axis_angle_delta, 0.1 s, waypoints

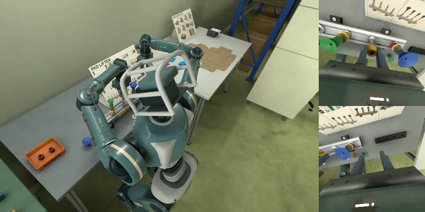R 407 -369 1042, 0 0 -100, 0 -100 0, 46. L 415 -160 975, 0 0 -100, -1 -100 0, 25. Base. Camera -217 431 1734, 37 -60 -71, -81 -58 7

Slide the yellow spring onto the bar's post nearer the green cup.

right position: 0.0 0.1 0.0
left position: 0.1 0.0 -4.6; rotation: -0.10 0.96 0.26 0.3; gripper: 0.0
base: 0.0 0.0 0.0
